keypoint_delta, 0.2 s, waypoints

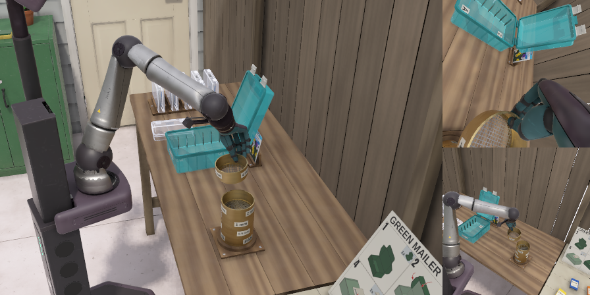R 50 892 1363, 28 94 -20, 19 15 97, 0, tips 15 39 124, 17 52 126, 4 50 125, -13 47 122, -27 49 110. Base. Camera 1117, 0 53 85, 100 0 0

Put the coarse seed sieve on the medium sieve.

R513503434496499495497500494t502521491i503484493m500496498r500500500l500500500 B500500500
